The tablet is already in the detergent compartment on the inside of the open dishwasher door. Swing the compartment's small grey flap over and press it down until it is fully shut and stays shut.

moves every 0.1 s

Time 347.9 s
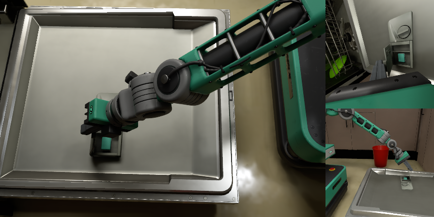C570 R455697311436577498577564503000e570590332

R532515499500500498500
R528521499
R523524499
R517524499500500499500
R510521500
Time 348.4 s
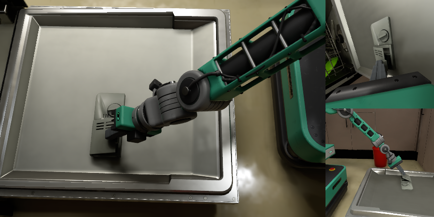C570 R467708310437578498578563503000e572588330

R505518500
R502515500
R500512500
R500510500
hold
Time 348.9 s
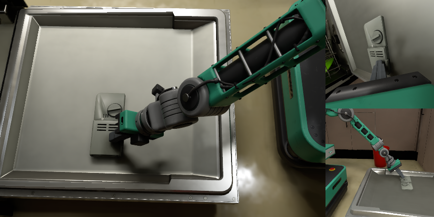C570 R468714311437578498578563503000e571593330

R500504500
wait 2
R502493500500500499540
R505481500500500499540
R512464500500500500540
R521456500500500500540
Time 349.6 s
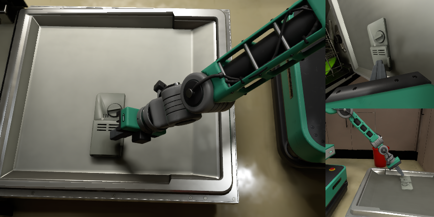C570 R470707311438578498578563503000e574585330

R528452500500500500540
R532455501500500499540
R534457501500500499540
R533463501501500499540
R527471500501500499540
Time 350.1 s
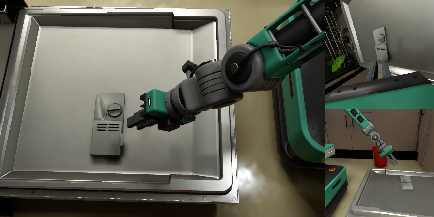C570 R487684311437578497578563503019e588561333

R520481500500500499540
R510491500500500500540
R503497500500500500540
R501500500500500499540
R500499500500500499540
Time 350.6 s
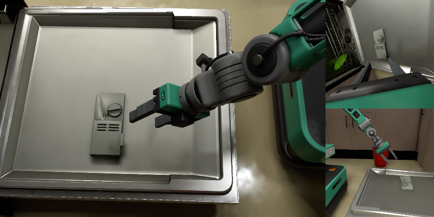C570 R492679312437578497578563503060e593556334

R500500500500500500540
R500500500500500500537
hold
hold
hold
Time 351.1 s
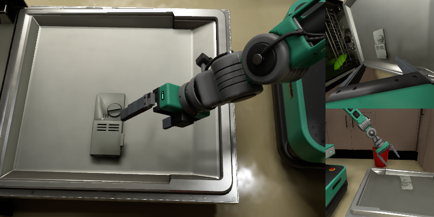C570 R492678311438578497578562503109e593556334

hold
hold
hold
hold
hold
